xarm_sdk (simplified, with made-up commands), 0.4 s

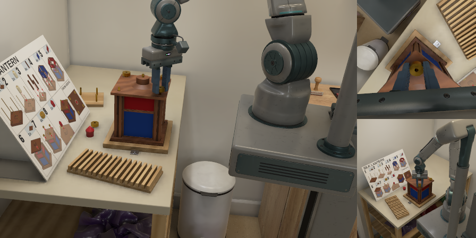R 398 19 196, 0 0 -100, 60 80 0, 23. Base. Camera 171 1045 619, 14 -89 -44, -98 -20 8
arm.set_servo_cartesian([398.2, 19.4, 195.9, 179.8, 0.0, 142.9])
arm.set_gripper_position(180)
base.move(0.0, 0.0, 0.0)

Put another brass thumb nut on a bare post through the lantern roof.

arm.set_servo_cartesian([398.1, 19.6, 191.4, 179.8, 0.0, 142.9])
arm.set_gripper_position(0)
